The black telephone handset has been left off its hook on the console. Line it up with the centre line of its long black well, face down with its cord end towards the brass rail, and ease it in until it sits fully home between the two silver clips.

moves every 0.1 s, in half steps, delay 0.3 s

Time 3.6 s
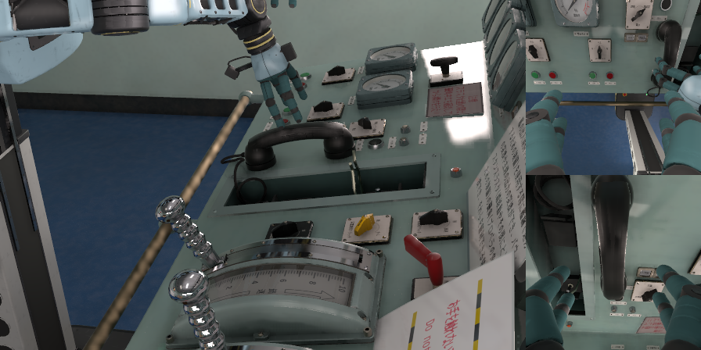C529 R507654588537593494512501599089t519447632i519553631m481553631r481447631e439583535 L509607634500600500479500402112t519566631i519434631m481434631r481566631e453565685

R504540497t500511500i500489500m500489500r500512500
R502524498t500511500i500489500m500489500r500512500
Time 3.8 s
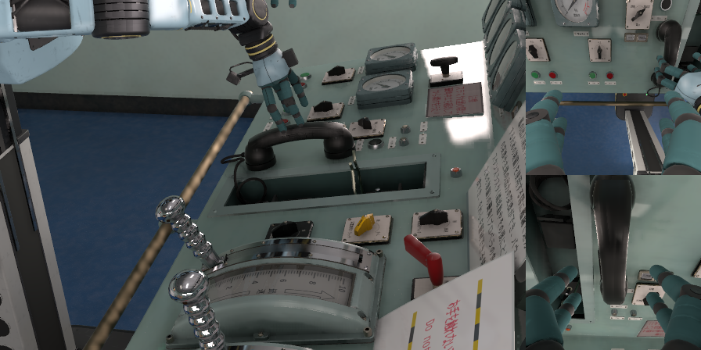C529 R508657588537593494512501599079t519452631i519548631m481548631r481453631e439584535 L509607634500600500479500402112t519566631i519434631m481434631r481566631e453565685

Rt500512500i500488500m500488500r500512500
Rt500512500i500488500m500488500r500512500
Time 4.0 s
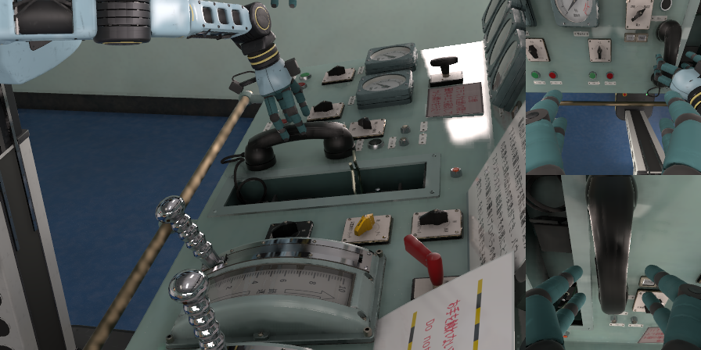C529 R509661588537593494512501599067t519459631i519542631m481542631r481459631e439587537 L509607634500600500479500402112t519566631i519434631m481434631r481566631e453565685

Rt500513500i500488500m500488500r500512500
Rt500501500i500489500m500489500r500506500
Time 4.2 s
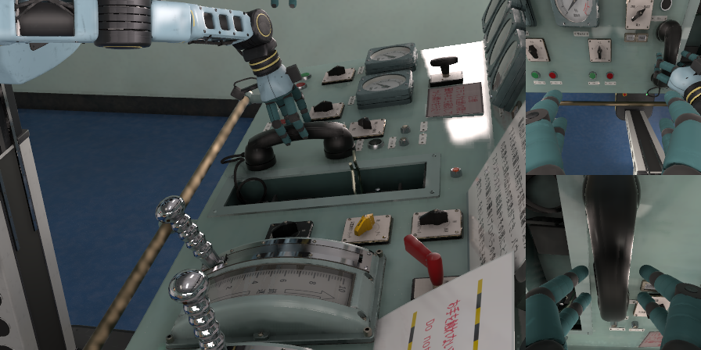C529 R509664588537593494512501599051t519467632i519535631m481535631r481468631e439589537 L509607634500600500479500402112t519566631i519434631m481434631r481566631e453565685

Rt500502499i500497499m500497499r500502499
Rt500513495i500481493m500480493r500518493
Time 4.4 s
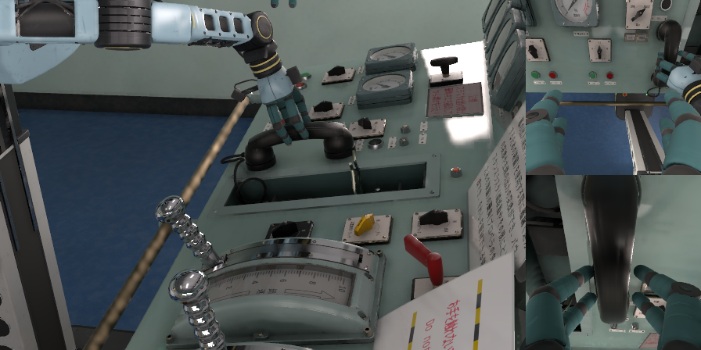C529 R509664588537593494512501599037t519475632i519528632m481528632r481474631e439589538 L509607634500600500479500402112t519566631i519434631m481434631r481566631e453565685

Rt500526490i500467485m500467485r500534484 L497498496
Rt500532485i500457476m500457476r500543475
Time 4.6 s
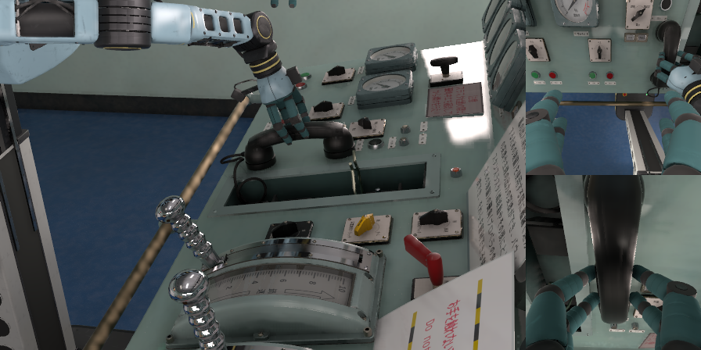C529 R509664588537593494512501599034t519476632i519527632m481527632r481476632e439589538 L509607634500600500479500402112t519566631i519434631m481434631r481566631e453565685

Ri500458476
R496494499t500530486m500458476
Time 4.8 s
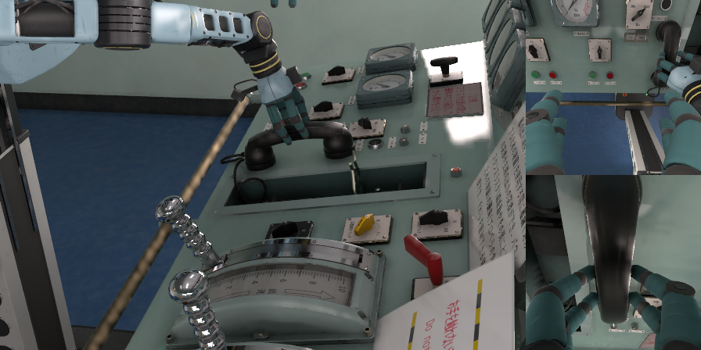C529 R509664588537593494512501599033t519476631i519525631m481525631r481476631e439589538 L509607634500600500479500402112t519566631i519434631m481434631r481566631e453565685

R495478497r500541476
R495456495498500500500t500529487
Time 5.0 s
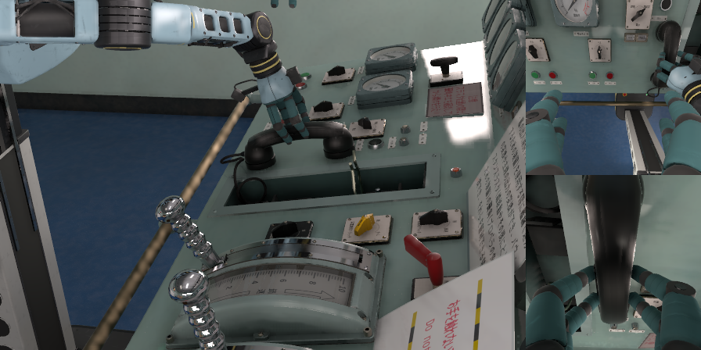C529 R509664588537593494512501599031t519477631i519525631m481525631r481477631e439589537 L509607633500600500479500402112t519566631i519434631m481434631r481566631e453565685

R497428482
R501410469500502500500
